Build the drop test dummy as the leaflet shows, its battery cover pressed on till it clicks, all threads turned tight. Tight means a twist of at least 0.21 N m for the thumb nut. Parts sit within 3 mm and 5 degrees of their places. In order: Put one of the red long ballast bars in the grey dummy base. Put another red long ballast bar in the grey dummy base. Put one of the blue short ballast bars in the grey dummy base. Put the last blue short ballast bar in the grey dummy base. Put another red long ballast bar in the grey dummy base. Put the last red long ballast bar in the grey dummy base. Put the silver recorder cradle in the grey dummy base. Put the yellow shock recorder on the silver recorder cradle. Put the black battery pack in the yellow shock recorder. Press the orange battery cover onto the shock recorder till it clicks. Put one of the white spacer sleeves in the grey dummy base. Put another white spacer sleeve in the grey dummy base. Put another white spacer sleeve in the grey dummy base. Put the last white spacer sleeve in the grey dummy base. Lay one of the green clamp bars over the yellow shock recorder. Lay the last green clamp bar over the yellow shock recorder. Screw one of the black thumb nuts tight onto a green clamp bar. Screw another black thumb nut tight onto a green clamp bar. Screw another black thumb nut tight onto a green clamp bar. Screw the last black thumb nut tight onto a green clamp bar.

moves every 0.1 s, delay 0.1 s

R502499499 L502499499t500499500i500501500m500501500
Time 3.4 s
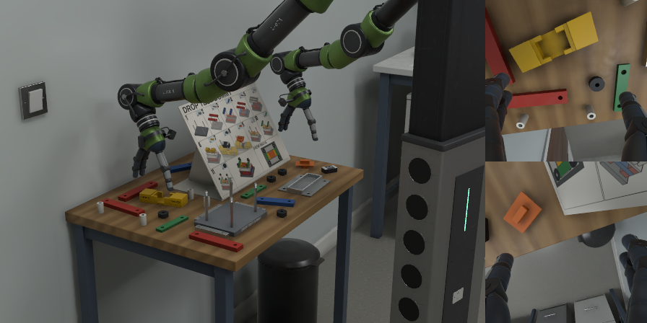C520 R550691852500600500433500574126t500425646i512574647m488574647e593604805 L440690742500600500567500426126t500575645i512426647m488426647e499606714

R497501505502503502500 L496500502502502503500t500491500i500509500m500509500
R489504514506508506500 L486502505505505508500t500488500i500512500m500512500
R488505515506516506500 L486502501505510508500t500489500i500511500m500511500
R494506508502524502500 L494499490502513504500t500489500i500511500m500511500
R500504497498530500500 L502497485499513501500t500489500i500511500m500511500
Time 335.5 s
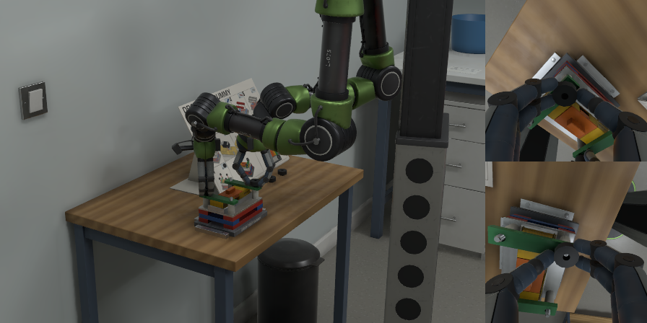C520 R511687729505600500599495485021t500479644i512517646m488517646e600627770 L478686715502600496484504599021t500520644i512482646m488482646e552630651

R501499500499541501500t500518493i500485494m500484494 L502499500500542501500t500485494i500513495m500514495
R501500500500561500500i500486494m500484494 L502500500500561500500t500482492i500516494m500516494
R501499500500571500500t500517494i500487496 L502499499500571500500t500485494i500514495m500513496
R501499500501574501500t500516494i500489496m500486495 L502499499501573500500m500512496
R501499500501566501500t500515495i500490497m500487496 L502499499501566499500t500487495m500511496
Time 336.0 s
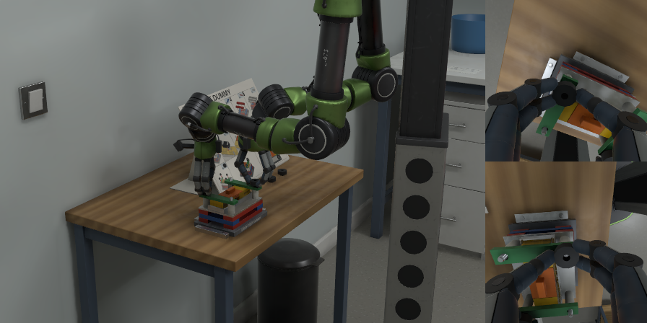C520 R511687729504600497580495440020t500480644i512516645m488517646e595628768 L478687715499600496533504594020t500519644i512482646m488483646e547630654

R501499500502554500500t500514496 L501499499501553499500i500513496m500511497
R501499500501535499500t500513496i500491497m500488496 L501498499500534499500t500488496m500510497
Rt500512496 Li500512496
Rt500511496i500492497m500489496 L501499500t500489496i500511496m500508497
R501499500501502500500t500510497i500493498m500490497 Lt500491497i500509497m500506498
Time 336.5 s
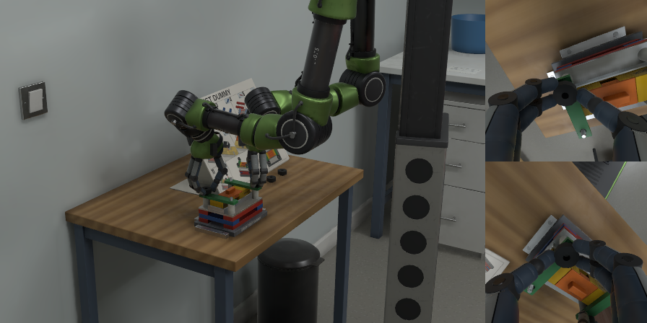C520 R511687729501600496523496403020t500479645i512516646m488517646e587629762 L478686714497600498585503552021t500520644i512482646m488483646e538628660

Rt500508497i500495498m500492497 Lt500493498i500507498m500505499
Rt500506498i500496499m500494498
hold
R501499500500493500500t500503499i500498499m500497499 L501499500500493500500t500496499i500504499m500503499
R501499500500480500500t500501500i500499500m500499500 L501499500500480500500t500499500i500501500m500500499
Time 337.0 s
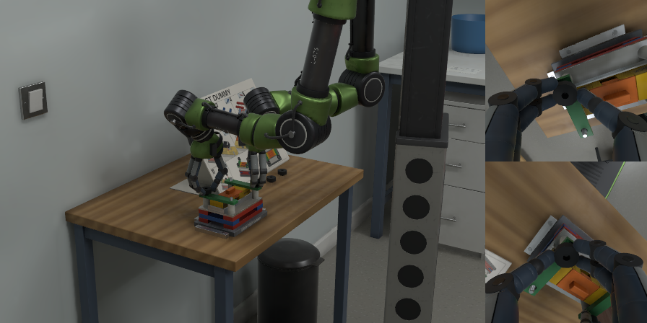C520 R511687729501600497521497402021t500479645i512517646m488518646e586629762 L478686714497600498586503551022t500520645i512482646m488483646e538628660

R500499500500462500500t500499500i500501500m500501500 L501499500500462500500t500501500i500499500m500499500
R500500500499444500500t500498500i500502500m500503500 L501499500500445500500t500503500i500497500m500498500
R500500499499432500500t500496500i500503500m500504500 L500499500500433500500t500504500i500496500m500497500
R501500500500427501500i500503500m500504500 L500500500500427500500i500496500m500497500
R500499500500431502500t500503501i500499500m500498500 L500499501501431501500t500497499i500503499m500503499
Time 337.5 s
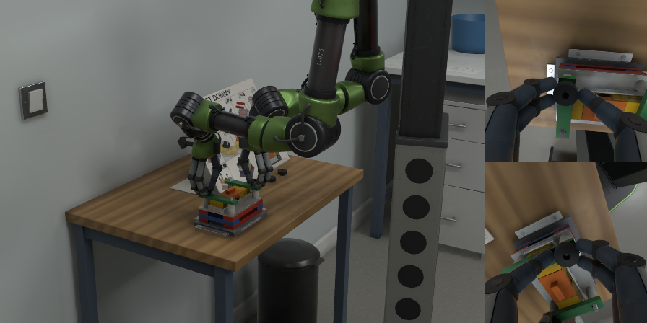C520 R511687729504600497570495428027t500476645i512520647m488520646e593629766 L478686714499600496547504588027t500524645i512479647m488480646e544629656

R500499500500440502500t500503501i500499500m500497500 L500499501501440501500t500486496i500512497m500511497
Rt500504500i500499500 Lt500497500i500503500m500503500
R500500499499493501500i500497499 L500499500501492501500m500501500
R500500500499524501500t500508497i500492498m500494498 L501499500500522501500t500490497i500508497m500510497
R501500500500546500500t500510496i500490497m500492497 L501500500500544501500t500480491i500516493m500518493
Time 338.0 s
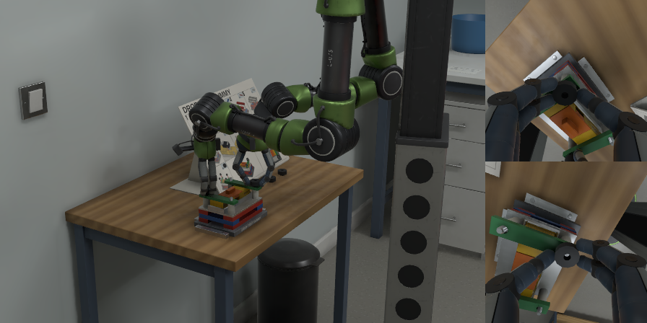C520 R511686729504600500600496491024t500478645i512520647m488519647e601627770 L478686715502600497478504597024t500521645i512481646m488480646e553630650

R501499501500560500500t500509497i500492498m500493498 L501500500500557500500m500516494
R501499501501566500500t500509497i500492498 L502499500501563500500t500482493i500515495m500516494
R501499500501563501500t500508498i500494498m500495499 L502499500501560500500t500484494i500513496m500515495
R501499500501554501500i500493498 L502499499501552500500
R501499500501532500500t500504499i500496499m500497499 L502499500500531499500t500492497i500507498m500508498
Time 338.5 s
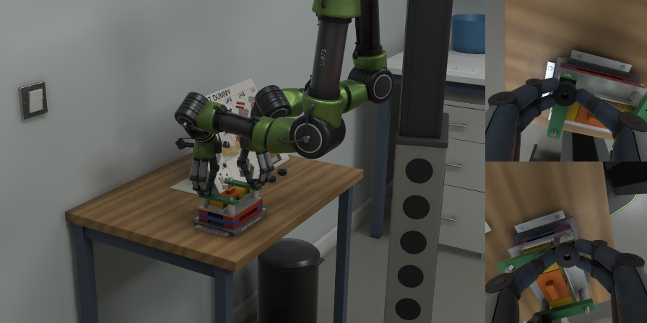C520 R511687729503600497565496424021t500480644i512518646m488517646e592629766 L478686714498600497549504587020t500519644i512483646m488482646e545629655

R501499500500504500500t500500499i500499500m500500499 L501499500500504499500t500499500i500500499m500501500
R501499500500475500500t500498500i500501500m500502500 L501499500500476499500t500501500i500499500m500499500
R501499499500453500500t500497500i500503500m500503500 L501499500500455500500t500502500i500497500m500497500
R500500499500440500500t500496500i500503500m500504500 L500499500500443500500t500503500i500497500m500497500
R500500499500434500500i500503500 L500499500500437500500
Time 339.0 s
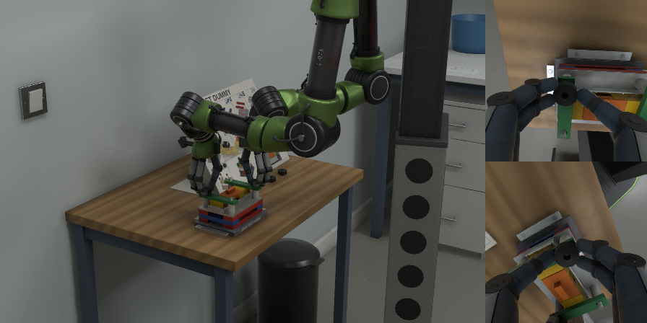C520 R511687729503600497562496422025t500478645i512520647m488519646e592629766 L478686714498600497552504586024t500521644i512482646m488480646e544629656

R500499500500437501500t500499501i500499500m500500501 L500499500500440500500t500498500i500503500m500504499
R500499499500446502500t500511497i500490497m500491498 L500499501501448501500t500485496i500512497m500513496
R499499500t500522492i500481494m500482494 L500500501501469501500t500475489i500520492m500521492
R499499500499496501500t500529486i500476490m500477490 L501500500501496501500t500474487i500521491m500522491
R500499500499525501500t500523489i500481492m500481492 L501499500500524501500t500477489i500519492m500521492
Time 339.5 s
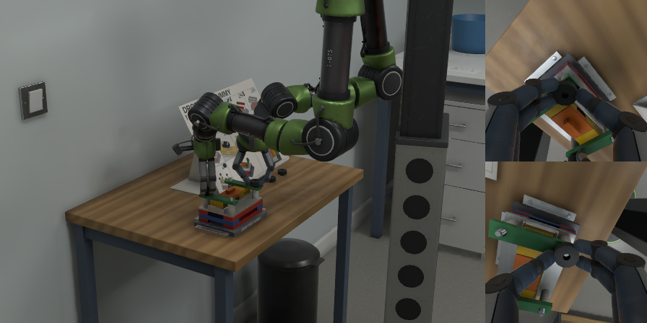C520 R511687729504600500600496491020t500481644i512517645m488517646e601627770 L478686715502600496477504597020t500519644i512483645m488481645e553630651

R501499500500547500500t500520491i500483493m500482493 L502499500500545501500t500480491i500518493m500519493
R501499500500560500500t500518493i500485494m500484494 L502499500500557500500t500481492i500516494m500518494
R502499500501566500500t500517494i500486495m500485495 L502499499501563500500t500483493m500517494
R502499500501563501500t500516494i500487495m500486495 L502499499501560499500t500483494i500515495
R502498500501554501500t500515495i500488496m500487496 L502499499501552499500t500484494i500514495m500516494
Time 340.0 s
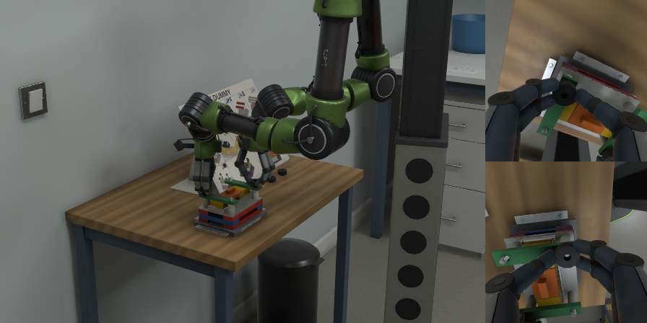C520 R511687729504600497578495438018t500481643i512516645m488517645e595628768 L478686715498600496532505594019t500519643i512483645m488482646e547630654

R501499500t500508497i500494498m500494498 L501499500501531499500t500492497i500507498m500508498
R501499500501505500500t500501500i500499500m500500499 L501499500500504499500t500499500i500500499m500500501
R500499500501476499500t500499500i500501500m500501500 L501499500500476500500t500501500i500498500m500498500
R500499499500453499500t500498500i500502500m500502500 L501500500500455500500t500502500i500497500m500497500
R500499499500440500500t500497500i500503500m500503500 L500500500500443500500t500502499i500497500m500497499
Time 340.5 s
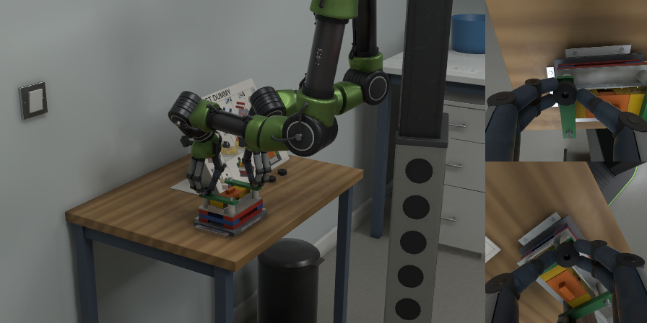C520 R511687729502600497551496414022t500480644i512518646m488518646e590629765 L478686714498600497563504578023t500521644i512482645m488480646e542629657

R501500500500435500500 L500499500500437500500
R500499500500438501500t500509498i500493498m500493498 L500499501500440500500t500503502i500498501m500504501
R500499499499446502500t500521493i500483495m500483495 L500499501501448501500t500504502i500498501m500503501
R499499499499461502500t500528486i500477491m500477491 L500499501501463501500m500503501
R500499499499478502500t500526487 L500499500501479501500t500500501i500500501m500501499
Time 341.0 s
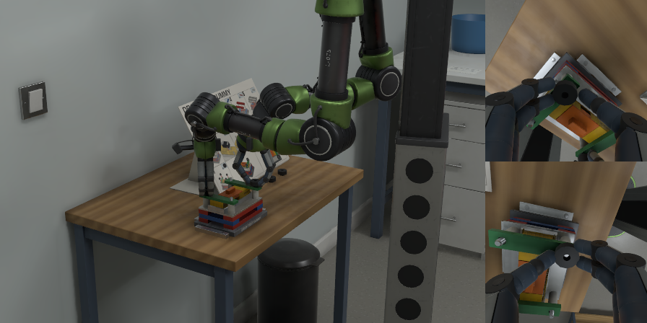C520 R511687729505600500598495481020t500481644i512517645m488518645e600627770 L478686715502600496486504599029t500525645i512478646m488480647e551630651

Rt500526487i500479491m500478491 Lt500488496i500509497m500509496
R500499499500497501500 Lt500476491i500518494m500518493
Lt500471485i500523490m500524490
Lt500476488
Lt500476488i500522491m500524490
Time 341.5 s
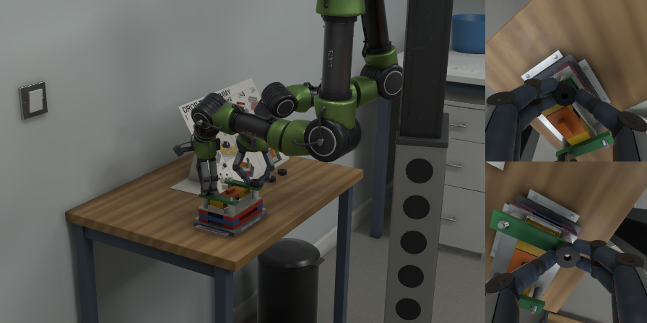C520 R511687729504600500600496501018t500482643i512516645m488517645e602626770 L478687715502600497468504595019t500518643i512482645m488483645e553630650

hold
hold
L500497500
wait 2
Rt500519492i500484494m500483494 L501498500500509501500t500478490i500520492m500522491
Rt500507497i500494498m500494498 L501498500500520501500t500481492i500518493m500520492
Rt500499500i500501500m500501500 L501498500500534500500t500483493i500516494m500518493
Rt500498500i500502500m500502500 L501498500501544500500t500485494i500514495m500516494
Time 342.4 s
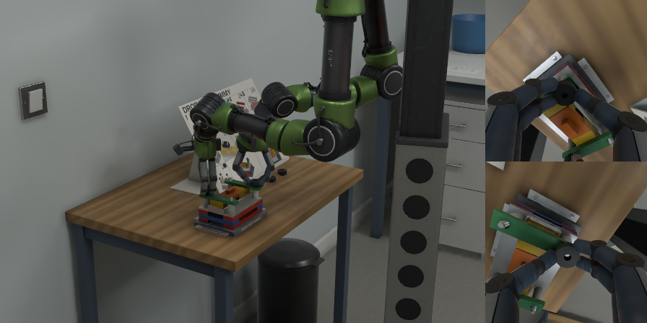C520 R511687729504600500600496501019t500481643i512517645m488518646e602626770 L478686715501600496481504598018t500518643i512482646m488483646e553630650

Rt500497500i500503500m500503500 L501498500501550500500t500486495i500513496m500515495
L501498500501552500500t500487496i500512496m500514495
L501498500500546500500t500488496i500511496m500513495
Rt500501500 L501498500500536500500t500491497i500508497m500510497
Rt500501500 L501498500500515499500t500497499i500503499m500503499
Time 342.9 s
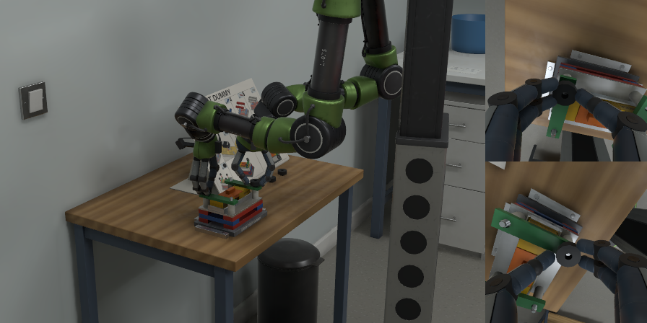C520 R511687729503600500600497501026t500478643i512521646m488521646e602626770 L478686714498600497546504589019t500519644i512482646m488483646e546630655

L500498500500493499500t500501500i500499500m500499500
L500498500500471499500t500502500i500498500m500498500
L500499500500457500500t500503500i500497500m500497500
L501499500500450500500t500503500i500496500m500497500
R501499500t500500502i500502501m500498501 L501500499500449500500t500499500i500502500m500504499
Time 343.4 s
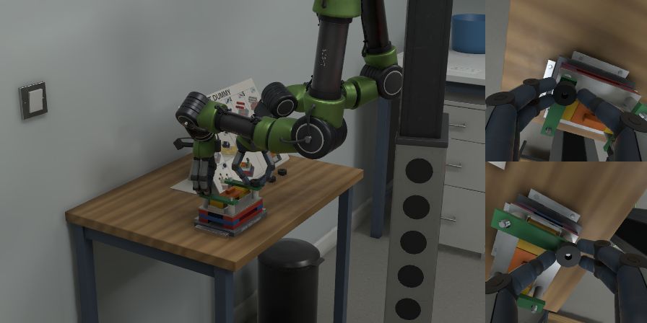C520 R511687729503600500600497501025t500479643i512521646m488522646e602626770 L478686715500600496524504597026t500522644i512480646m488479647e546630654

Rm500497501 L501499500500455501500t500487496i500512497m500513496
Rt500501502i500502501m500497501 L500500500500463501500t500476490i500521493m500521492
Rt500503500m500501500 L500499501501477501500t500473487i500522491m500524490
Rt500501500i500499500m500499500 Lt500479490i500516493m500520492
Rt500507497i500493498m500493498 L501499500t500479491i500518493m500521492
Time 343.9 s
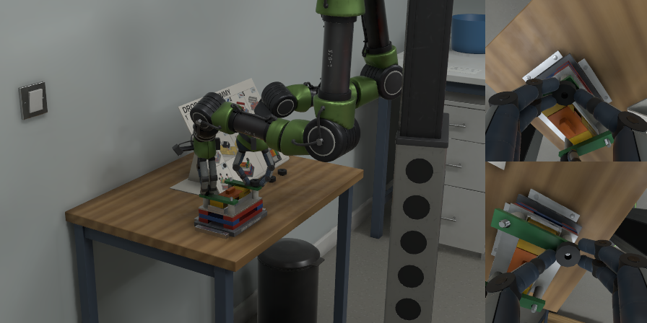C520 R511686729503600500600497501025t500480645i512523647m488521647e602626770 L478686715502600497470504595018t500518643i512484645m488482646e553630650

Rt500515494i500487496m500486495 L501499500500499501500t500476488i500520491m500524490
Rt500513495i500490497m500488496 Li500521491
Rt500514494i500490496m500487495
Rt500517493i500488496m500485495
R501499500500508500500t500518492i500487495m500484494 L501499500500507500500
R502499500500521500500t500519492i500486495m500483494 L501499500500521500500
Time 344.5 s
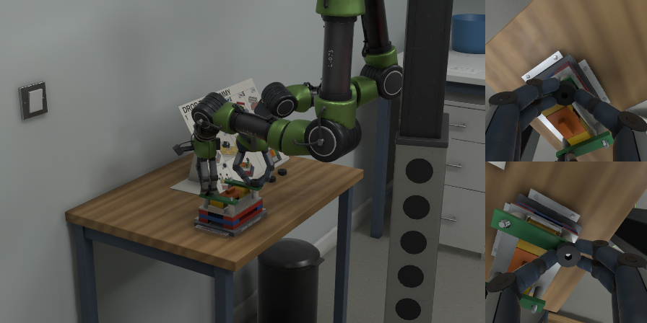C520 R511687729503600500600497501019t500483644i512519645m488518646e602626770 L478686715501600497469504595018t500518643i512484645m488482646e553630650

R502499501500534500500 L501499500500534500500
R502499501500541500500t500520491i500485495m500482493 L502499500501541500500
R502499500500544500500t500523489i500484494m500480492 L502499500501544500500
R502499500500544500500t500522490m500481493 L502499500501544500500
R502499500500544500500t500523489 L502499500500545500500
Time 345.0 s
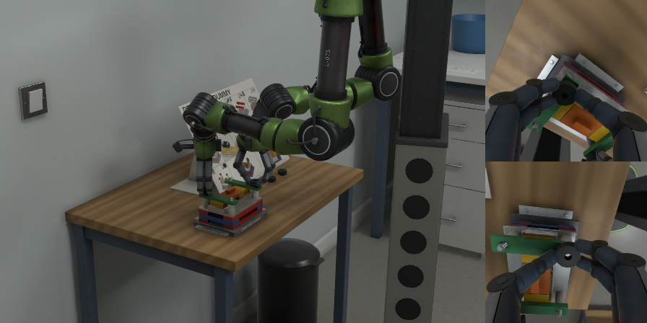C520 R511687729503600498591496459018t500483644i512518645m488518646e598627769 L478686715500600496510504599018t500518643i512484645m488483646e550630652

R502499500501544500500t500525487i500482493m500479491 L502499500500544500500
R502499500501537500500t500526487m500478491 L501499500500537499500
R502499500501524500500 L501499500501523499500
Rt500525488 L501499500501511499500
hold
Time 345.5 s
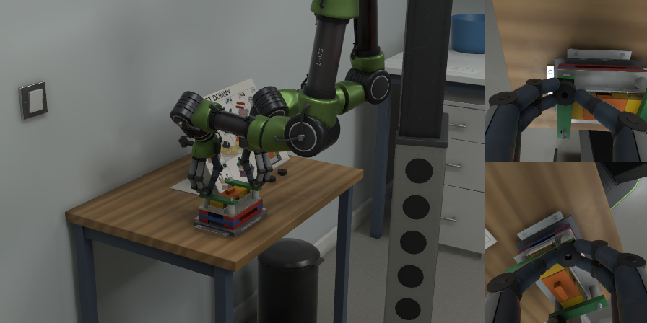C520 R511687729502600497556497417018t500483644i512518645m488518646e591629765 L478686715498600497561504579018t500518643i512484645m488483646e543629657

hold
hold
R502499499500510500500 L501499500500510500500
R502499499500519500500 L501499500500520500500
R502499499500527500500 L501499499500528500500
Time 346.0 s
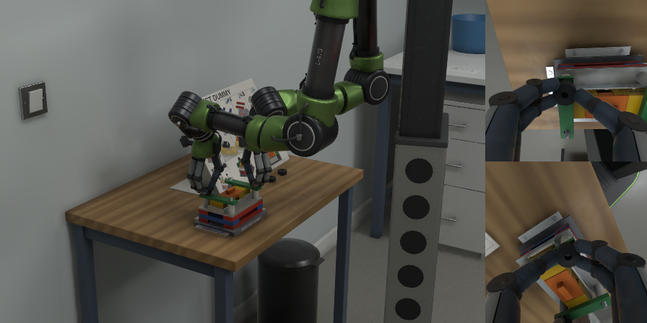C520 R511687729501600497546497411018t500483644i512518645m488518646e590629764 L478686715498600497570503572018t500518643i512484645m488483646e541629658

R502499499500528499500 L501499499500529500500
R502499499500521499500 L501499499500521500500
hold
R501499499500505500500
L501499500
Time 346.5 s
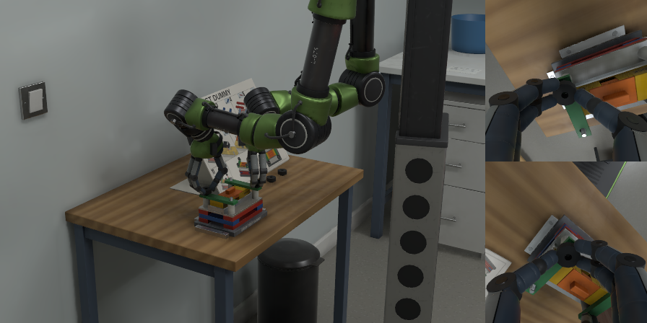C520 R511687729501600497523497403018t500483644i512518645m488518646e586629762 L478686714497600498586503552018t500518643i512484645m488483646e538628660

hold
hold
R501499499500487500500t500513495i500491497m500489496 L501499500500488500500t500487495i500511496m500512496
R501499499500471500500t500501500i500499500m500499500 L501499500500472500500t500501500i500501500m500501500
R501499499500451500500t500499500i500501500m500501500 L500499500500452500500t500501500i500499500m500499500
R501499499500438500500t500498500i500502500m500503500 L500499500500438500500t500502500i500497500m500498500
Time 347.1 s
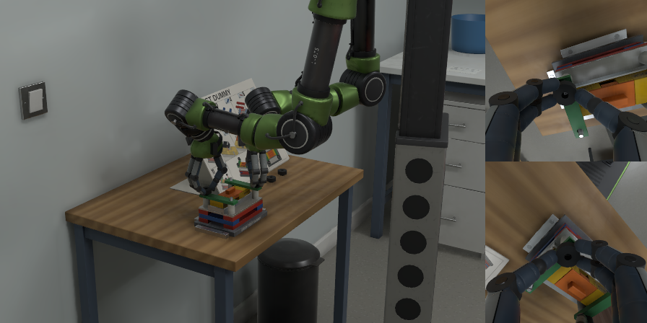C520 R511687729501600497533497406020t500482644i512518646m488518646e588629763 L478686715497600497579504561020t500519643i512484646m488482646e539629659

R501500499500429500500t500498500i500503500m500504500 L501500500500429500500t500502500i500495500m500497500
R500499498499427501500t500503499i500498500m500496499 L501499499501427500500t500499501i500502500m500504499
R500499499499434501500t500516494i500488497m500486496 L501499500501435501500t500487497i500512497m500514496
R499499499499447502500t500526488i500479493m500478492 L500499500501447501500t500476490i500521492m500522491
R499499499499466502500t500529485i500480491m500478490 L500499501501466501500t500474487i500522490m500523490
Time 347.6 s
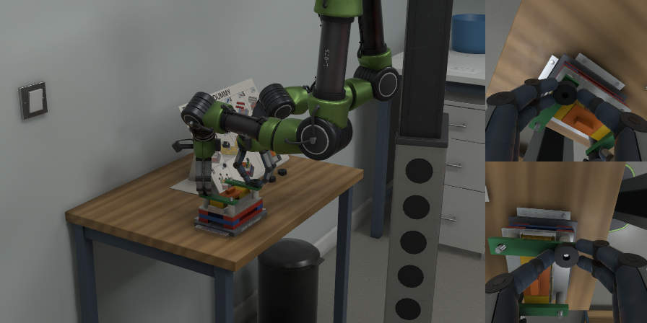C520 R511687729505600499596495471021t500479644i512518645m488518646e599627769 L478686714501600496498504600021t500520644i512483646m488482646e550630652

R500498499499485502500i500481492m500478491 L501499500501484501500t500474487i500523490m500524490
R500498499500508501500m500477490 L502499500501508501500
R501498499500526501500t500527487 L502499500500527501500
R501498499500539501500 L502499500500539500500
R501498499500545501500 L502499500500544500500
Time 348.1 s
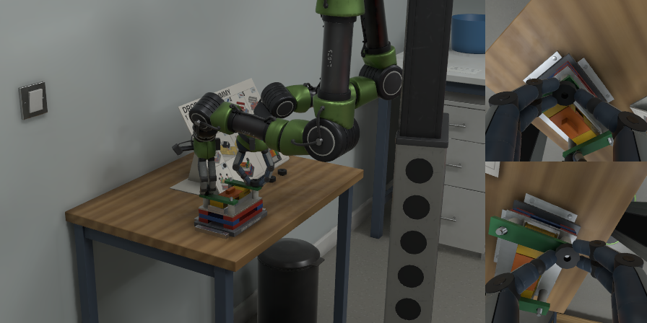C520 R511687729504600500599496487018t500481644i512515645m488518646e601627770 L478686715501600496482504598018t500518643i512484645m488483646e552630651

R501498500500547501500 L502499500501546500500
R501498500501545501500 L502499500501545500500
R500498499501533501500 L502499500501533500500
R500498499
R500498499500508500500
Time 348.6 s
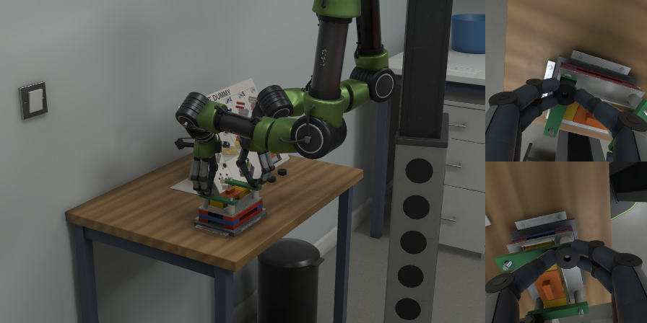C520 R511687729503600498575496434018t500482644i512514645m488518646e594628768 L478686715498600496540504591018t500518643i512484645m488484646e546630655

hold
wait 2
Rt500514495i500492497m500487496 Lt500487495i500513496m500511496
Rt500499500i500499500m500499500 Lt500499500i500501500m500501500
Rt500499500i500501500m500501500 Lt500501500i500499500m500499500
Rt500498500i500503500m500502500 Lt500503500i500498500m500498500
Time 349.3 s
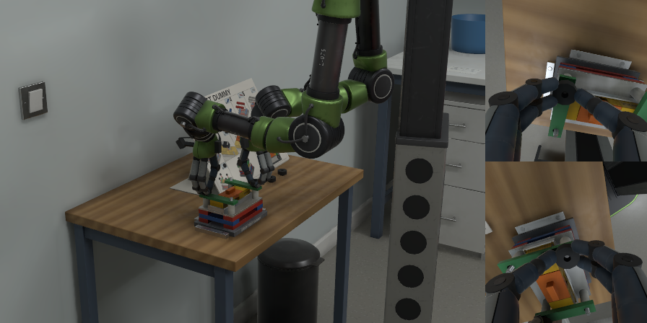C520 R512687729503600497571496430019t500481644i512515645m488519646e593628767 L478686715498600497545504589019t500519643i512482646m488483646e545629655

Rt500497500i500504500m500503500 L500499500500501500500t500504500i500498500m500497500
Ri500504500m500503500 Li500498500m500497500
Lt500501500m500497500
Rt500500499i500502500 Li500498499m500498499
Li500499499
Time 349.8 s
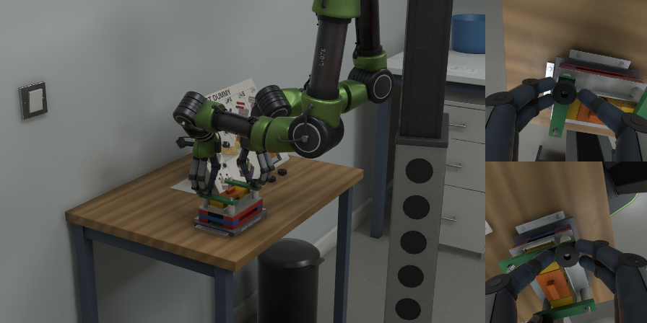C520 R511686729503600497570496429028t500477644i512520645m488523647e593628767 L478686715499600497546504589028t500523644i512479646m488479646e545629655

Rt500501500 Lt500499500
Ri500500499 Li500499500m500499500
R501498500 L501499499t500502501i500497501m500497501
R501496500i500499500 L501496500t500504501
R501493500 L501492500
R501489500 L501489500t500503501i500498500
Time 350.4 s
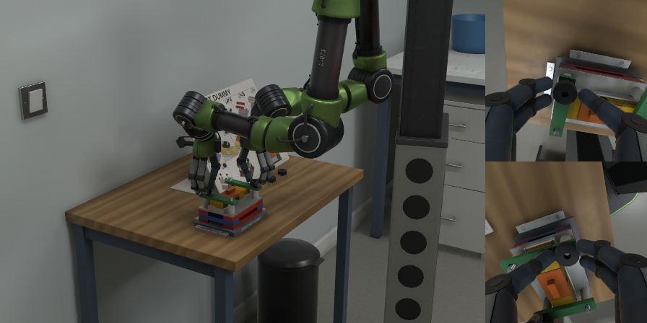C520 R511686729503600497570496429027t500477644i512520645m488523647e593628767 L478685715499600497546504589032t500525644i512475646m488475646e545629655

R501487500 L501486500m500499500
R501488500t500498501i500503501m500502500 L501488499i500499500
R501492500t500497501i500505501
Rt500497501i500505501m500502500
Rt500497501i500504501 L501499500
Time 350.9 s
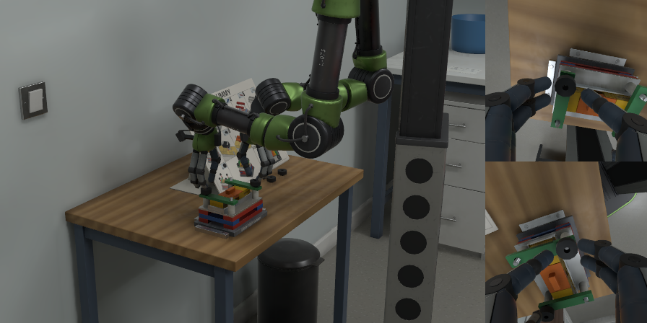C520 R511682729503600497570496429031t500476645i512523646m488525647e593628767 L478681715498600497546504589036t500527645i512474646m488474646e545629655

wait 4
L501500500
hold
hold
R504493511500502500500
R508486525500505500500 L502499502
R513478544501509500500 L505493512500501500500
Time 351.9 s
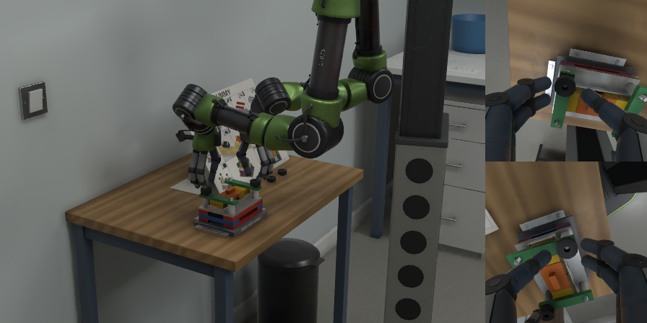C520 R511681730503600497570496429035t500473646i512525647m488526647e593628767 L478681715499600497546504589036t500527645i512474646m488474646e545629655

R516475558501512500500 L510487526
R516476567501516501500 L517480543500502500500
R516479572501518501500 L524478555t500502500i500498500m500498500
R515484574502521500500 L529481563500500500500
R514489575502523500500 L533487565501497500500
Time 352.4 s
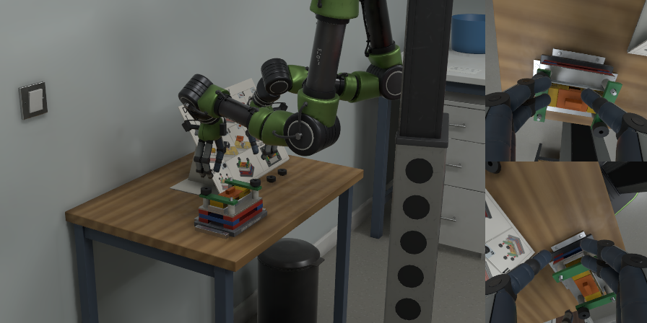C520 R517672753502600497556496417035t500473646i512526647m488526647e607625767 L483676726498600496548504588036t500527645i512474646m488474646e542629659

R514492575502525500500 L536497565501494499500
R516494574502526500500 L538505564501491499500
R520495574502527500500 L539514563501488500500
R525495573502528500500 L539522561501484500500
R530494571502528499500 L540528559501481500500
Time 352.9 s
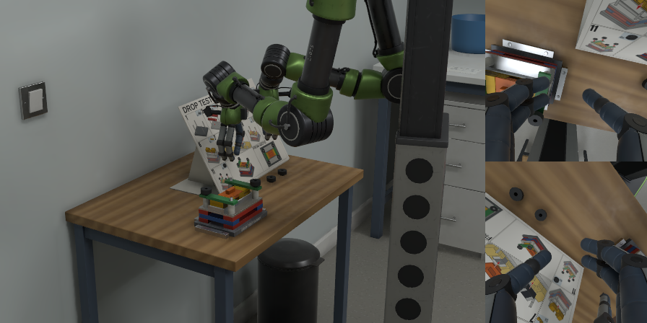C520 R522669784501600497524497403035t500473646i512526647m488526647e610625752 L497675754499600496540504592040t500529645i512472646m488473646e539627669

R535493568502528499500 L540530558501479500500
R541493564502527499500 L543528556501478501500
R546493562502526499500 L545525556501479501500
R551493558502524500500 L545522556502481501500
R554493555502521500500 L542521555502484501500
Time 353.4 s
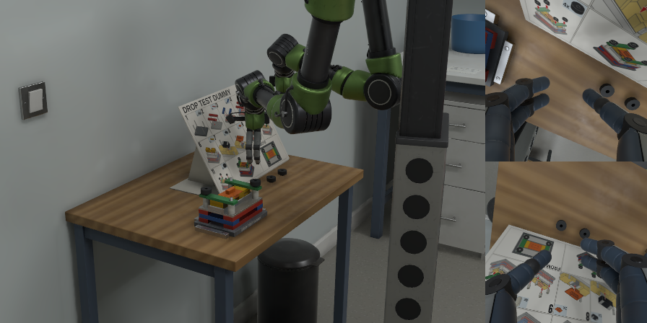C520 R537666812501600498485498401035t500473646i512526647m488526647e600626742 L514687778500600495512505599040t500529645i512472646m488472646e541624682

R557493551502517500500 L529523547502489500500
R558493547502513499500 L515524535501493500500
R552491537502507500500 L504518520
R542490526502501500500
R527491514
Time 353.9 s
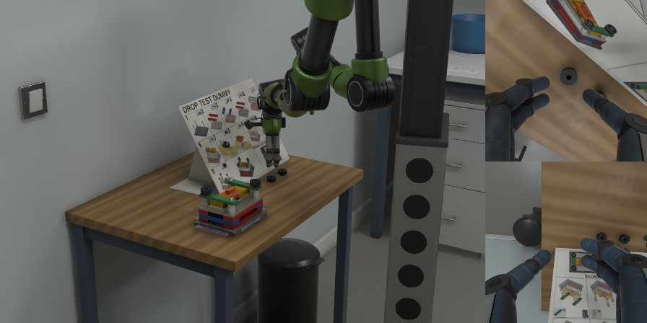C520 R559663833499600498463498407035t500473646i512526647m488526647e588628741 L525696797501600496496504600040t500529645i512472646m488472646e542616700

R514494506502498499500
hold
hold
hold
R500499500500500500500
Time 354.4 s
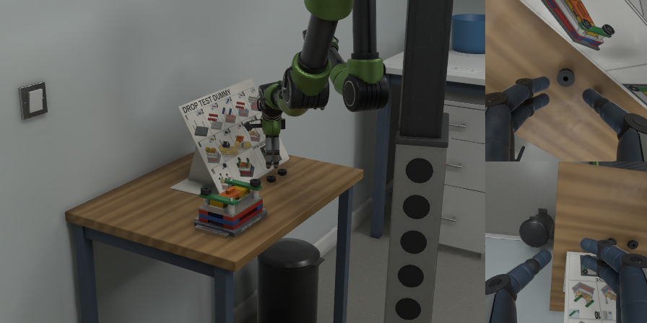C520 R566661837500600500464500407035t500473646i512526647m488526647e586628741 L525697797500600497496503600040t500529645i512472646m488472646e542615700

R500499499
hold
hold
R501499497 L500499498
R500499497 L500499498
hold
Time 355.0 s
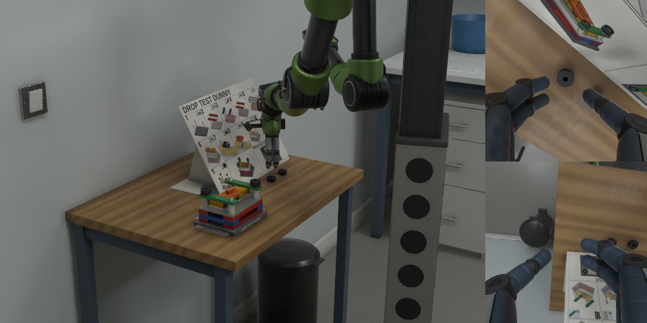C520 R566661837500600500464500407035t500473646i512526647m488526647e586628741 L525697797500600497496503600040t500529645i512472646m488472646e542615700

hold
hold
L501507498
L502514498
L502520498
L502521499
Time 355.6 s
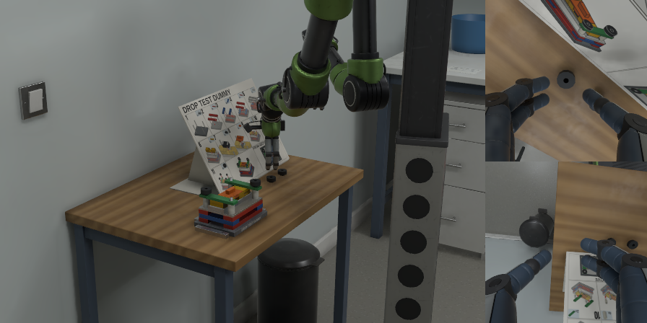C520 R566661836500600500464500407035t500473646i512526647m488526647e586628741 L524699797500600496496504600040t500529645i512472646m488472646e542615701

R501499499 L501521499
L501519499
L500516499
L501511499t500496500i500504500m500504500
L501507499t500493500i500507500m500507500
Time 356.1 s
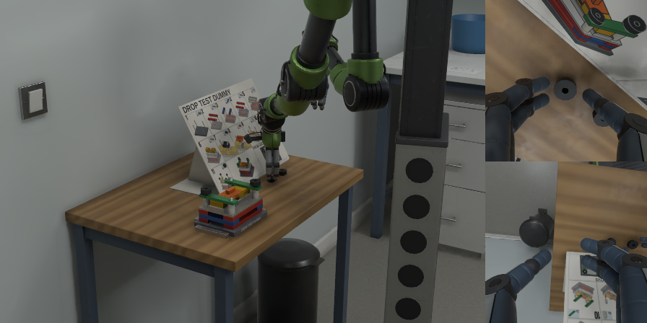C520 R566661836500600500464500407035t500473646i512526647m488526647e586628741 L525707797500600496496504600040t500529645i512472646m488472646e541611706

Lt500493498i500506499m500506499
Lt500498500i500502500m500502500
L500500499t500496500i500504500m500504500
Lt500498502
Lt500497501i500504501
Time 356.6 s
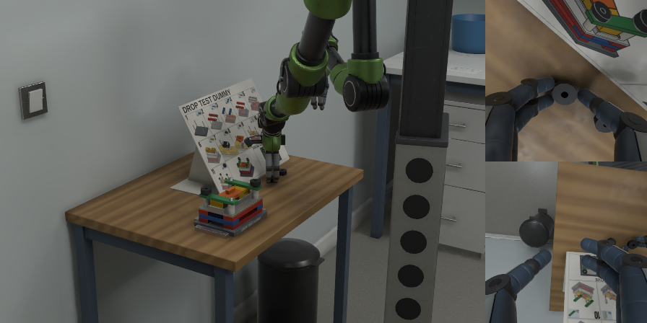C520 R566661836500600500464500407035t500473646i512526647m488526647e586628740 L525709797500600496496504600027t500522645i512478646m488478646e540610708

Lt500492497i500507498m500506498
Lt500483492i500513495m500512496
L501494498t500483492i500513494m500512495
L501485497t500485494i500514495m500512496
L500475488i500515495m500513496
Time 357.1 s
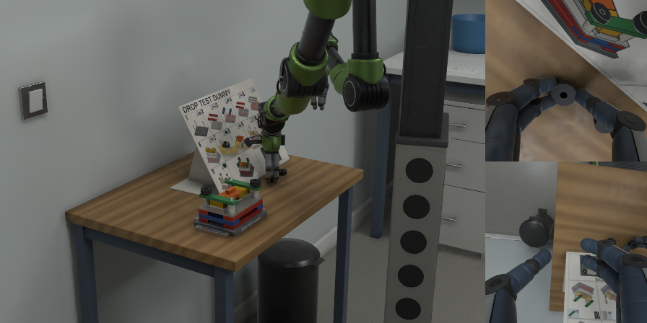C520 R566661836500600500464500407035t500473646i512526647m488526647e586628741 L525709797500600497496503600020t500518644i512480646m488482646e540610707

L498469473500498500500t500485494i500516494m500514495
L495466458500497500500
L488462448500495500500
L481460444500494500500
L472459445500491500500
